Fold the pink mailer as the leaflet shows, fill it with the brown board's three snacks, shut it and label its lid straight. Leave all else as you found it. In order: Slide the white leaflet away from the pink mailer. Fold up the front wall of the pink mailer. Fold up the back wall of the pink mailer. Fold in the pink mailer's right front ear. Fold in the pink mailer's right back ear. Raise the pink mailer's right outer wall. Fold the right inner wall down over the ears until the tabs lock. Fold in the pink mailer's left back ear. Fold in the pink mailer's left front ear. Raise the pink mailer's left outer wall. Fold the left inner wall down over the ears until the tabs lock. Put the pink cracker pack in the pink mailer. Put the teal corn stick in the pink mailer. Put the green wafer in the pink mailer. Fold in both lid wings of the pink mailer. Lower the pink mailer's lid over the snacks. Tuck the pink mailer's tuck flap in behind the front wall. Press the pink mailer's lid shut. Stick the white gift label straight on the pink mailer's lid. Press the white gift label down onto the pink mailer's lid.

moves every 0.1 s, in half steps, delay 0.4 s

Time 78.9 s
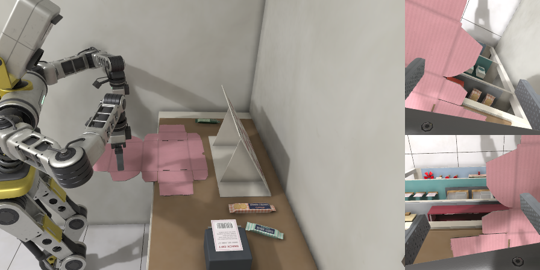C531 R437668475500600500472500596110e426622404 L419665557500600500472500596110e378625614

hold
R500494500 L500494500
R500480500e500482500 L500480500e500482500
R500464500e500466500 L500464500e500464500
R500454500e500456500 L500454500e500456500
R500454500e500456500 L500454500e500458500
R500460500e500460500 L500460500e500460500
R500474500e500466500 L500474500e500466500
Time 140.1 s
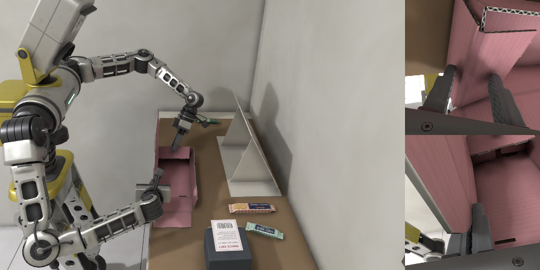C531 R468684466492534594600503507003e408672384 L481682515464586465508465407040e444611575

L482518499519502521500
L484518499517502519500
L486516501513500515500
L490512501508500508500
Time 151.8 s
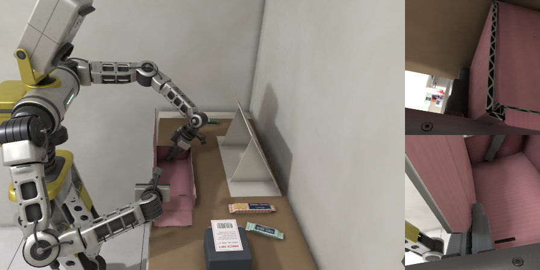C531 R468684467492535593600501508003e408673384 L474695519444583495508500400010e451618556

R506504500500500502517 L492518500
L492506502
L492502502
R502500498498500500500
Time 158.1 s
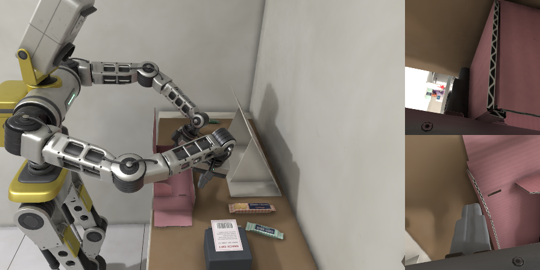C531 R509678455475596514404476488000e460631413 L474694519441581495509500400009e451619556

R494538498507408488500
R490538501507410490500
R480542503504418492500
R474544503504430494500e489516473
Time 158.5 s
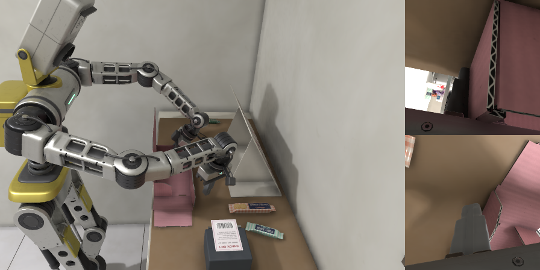C531 R513684453481598507431492428000e460632415 L474694519441581495509500400009e451619556

R474528503502458496500
R478508499
R476500495
R472500492
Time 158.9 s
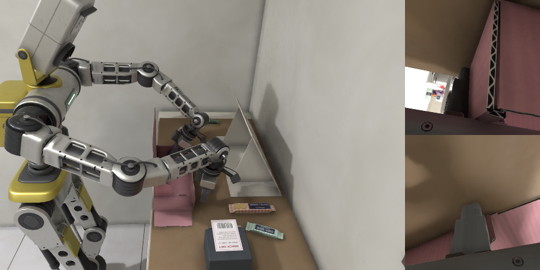C531 R511692453486599500490499400000e459636412 L474694519441581495509500400009e451619556

R468500496500500498500
R464500504500500496500
R465500516500500496500
R468500528502500494500
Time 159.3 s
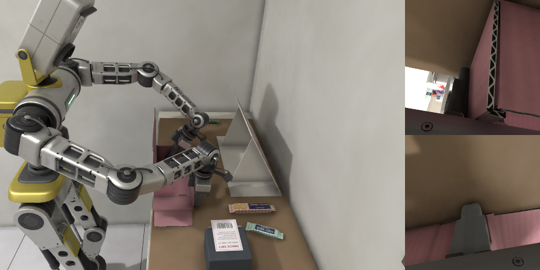C531 R505696453488599499509500400000e457638407 L474694519441581495509500400009e451619556

R468500538503500490500
R470500540501500488500
R476500541501500490500
R486500543
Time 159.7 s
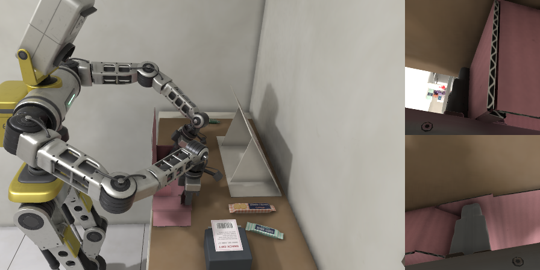C531 R497696454491600499509500400000e454639401 L474694519441581495508500400009e451619556

R502500542500500498500
R518500537
R526500532
R529500528
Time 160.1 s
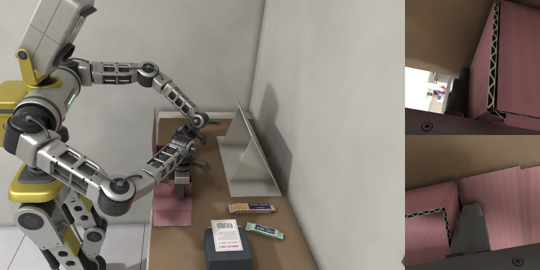C531 R491695462499600500509500400000e454641401 L474694519441581495508500400009e451619556

R527500524
R523500517
R514500509
R504500504
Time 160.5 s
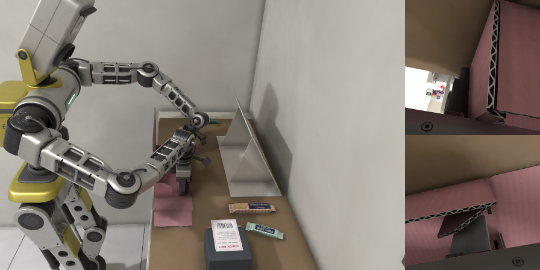C531 R493695470500600500509500400000e456641409 L474694519441581495509500400009e451619556

R492496496
R479492485
R474488466
R475486449
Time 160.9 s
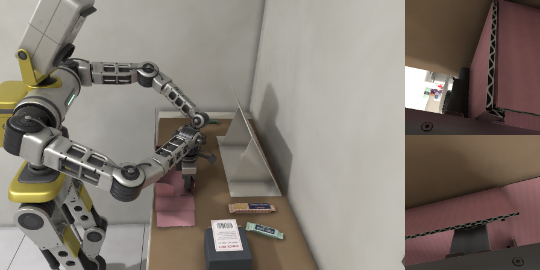C531 R497695474500600500509500400000e458640414 L474694518441581493510499401010e451619556

R482484431
R490484419
R499486408
R502488400
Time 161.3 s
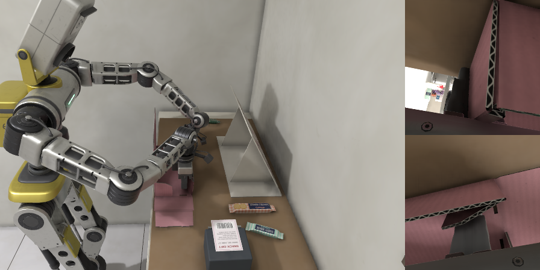C531 R493693470500600500509500400000e456640408 L474694518441581494509499400010e451619556

R502490396e460476426
R500492394
R496498394
R492506397
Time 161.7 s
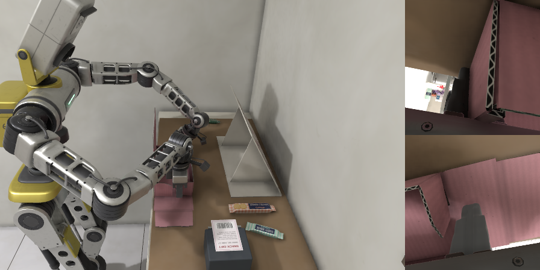C531 R491690453501600500509500400000e451638393 L474694518441581494509499400009e451619556

R487526407
R482540423
R488530455
R497510486
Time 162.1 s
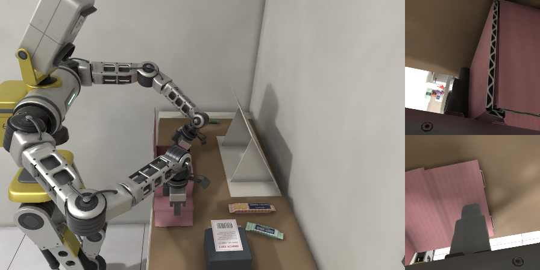C531 R490688430500600500509500400000e441634377 L474694518441581494509500400009e451619556

hold
hold
R504510500500500500540
R508520500500498500540
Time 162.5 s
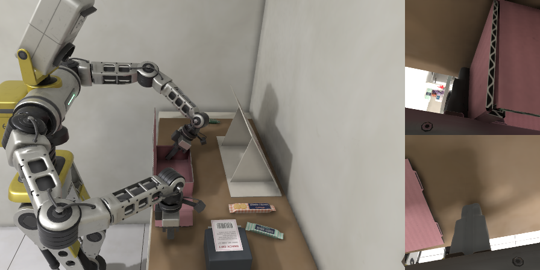C531 R487694414500600500509500400000e431633368 L474694518441581495509500400009e451619556

R506522504500498500540
R501518510500500500540
R499510514500500500532
R501504514
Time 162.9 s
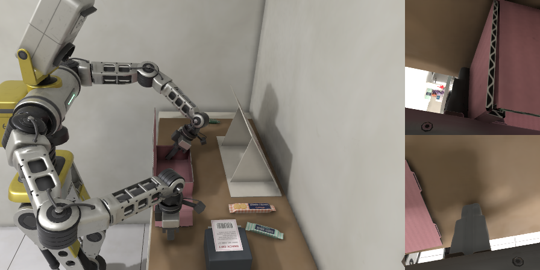C531 R487694413500600500509500400000e431633369 L474694519441581494509500400009e451619556

R501502514
R499502512
R500498508
R502492508502500502500
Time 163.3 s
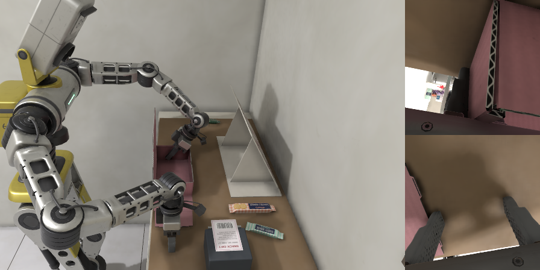C531 R487698415500600500510500400072e432635370 L474694519441581494509500400009e451619556

R503482510510500503500
R503474512520500501500
R505472516530500502500
R505470520534500504500
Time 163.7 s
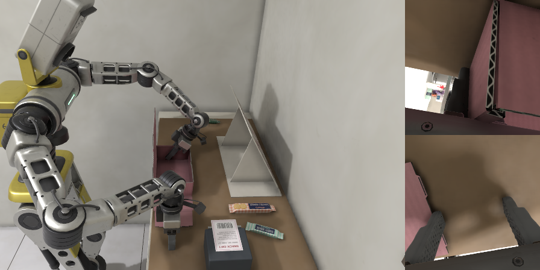C531 R487698416500600500509500400071e432635370 L474694519441581495509500400009e451619556

R505466526536500504500
R504464532538500502500
R506464540536500502500
R505464546534500504500
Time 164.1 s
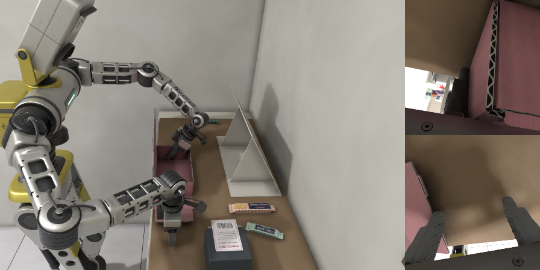C531 R488693417499599512509512401071e430634368 L474694518441581494509500400009e451619556

R503466554534502504500
R503470560534502502500
R504476564530500504500e510506509
R506482566528500504500
